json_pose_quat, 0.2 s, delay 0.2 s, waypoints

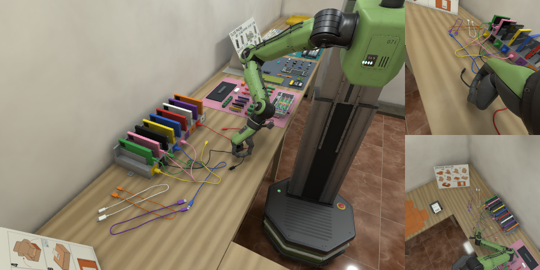R 291 -382 23, 20 18 -96, 44 -89 -7, 0, tips 18 38 106, 20 48 107, 7 45 63, -10 43 56. Base. Camera 1086 -257 789, -73 -28 -63, -34 94 -2
{"arm": {"position": [0.291, -0.382, 0.023], "rotation": [0.064, -0.966, -0.222, -0.116], "gripper": 0.000, "thumb": [0.018, 0.038, 0.106], "index": [0.020, 0.048, 0.107], "middle": [0.007, 0.045, 0.063], "ring": [-0.010, 0.043, 0.056]}, "base": [0.000, 0.000, 0.000]}

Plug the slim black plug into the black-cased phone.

{"arm": {"position": [0.267, -0.387, 0.007], "rotation": [0.071, -0.968, -0.220, -0.093], "thumb": [0.019, 0.046, 0.102], "index": [0.021, 0.042, 0.103]}, "base": [0.000, 0.000, 0.001]}
